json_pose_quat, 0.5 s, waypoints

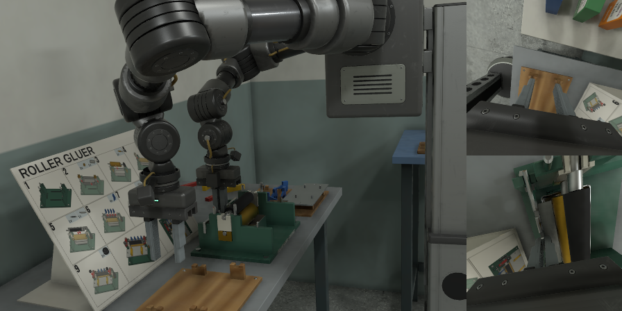R 459 -90 78, 0 -1 -100, -100 8 0, 6. L 390 399 162, 0 0 -100, 100 -9 0, 38. Base. Camera -8 1212 527, 30 -93 -21, -95 -29 -7
{"right": {"position": [0.459, -0.090, 0.078], "rotation": [0.003, 0.679, -0.735, 0.003], "gripper": 0.006}, "left": {"position": [0.390, 0.399, 0.162], "rotation": [0.002, -0.737, -0.676, -0.002], "gripper": 0.038}, "base": [0.000, 0.000, 0.000]}

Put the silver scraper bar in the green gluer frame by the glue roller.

{"right": {"position": [0.459, -0.090, 0.075], "rotation": [0.003, 0.678, -0.735, 0.003], "gripper": 0.021}}
